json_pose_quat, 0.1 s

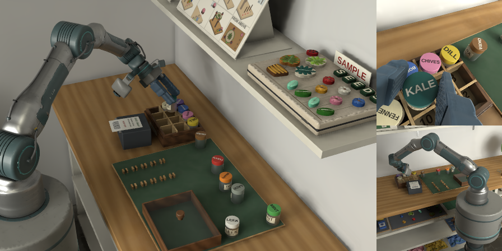R 737 -120 127, 9 -71 -70, -99 -13 1, 41. Base. Camera -811 -1006 1201, 74 39 -56, 47 -88 1
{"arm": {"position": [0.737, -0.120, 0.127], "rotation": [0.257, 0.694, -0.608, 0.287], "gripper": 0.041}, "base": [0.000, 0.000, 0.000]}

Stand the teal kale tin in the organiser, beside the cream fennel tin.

{"arm": {"position": [0.738, -0.121, 0.109], "gripper": 0.036}}
